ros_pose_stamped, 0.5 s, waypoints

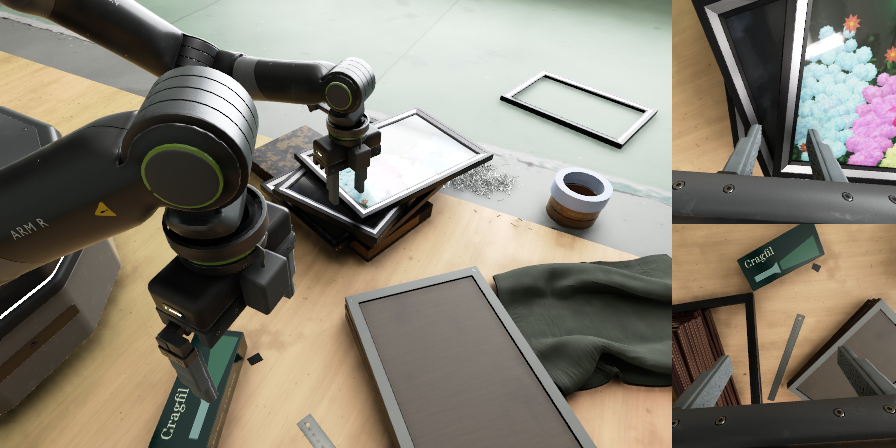R 594 76 292, 0 0 -100, 0 100 0, 110. L 490 477 118, 0 0 -100, 46 89 0, 46. Camera 771 -75 647, -34 62 -70, 88 48 0
right_pose: {position: {x: 0.5936, y: 0.0762, z: 0.2920}, orientation: {x: 0.001, y: -1.000, z: 0.001, w: 0.001}}
right_gripper: {position: 0.1100}
left_pose: {position: {x: 0.4900, y: 0.4773, z: 0.1176}, orientation: {x: 0.234, y: 0.972, z: -0.001, w: 0.001}}
left_gripper: {position: 0.0465}

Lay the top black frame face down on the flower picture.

right_pose: {position: {x: 0.5936, y: 0.0764, z: 0.2920}, orientation: {x: 0.001, y: -1.000, z: 0.001, w: 0.000}}
left_pose: {position: {x: 0.4896, y: 0.4778, z: 0.1039}, orientation: {x: 0.234, y: 0.972, z: 0.000, w: 0.001}}
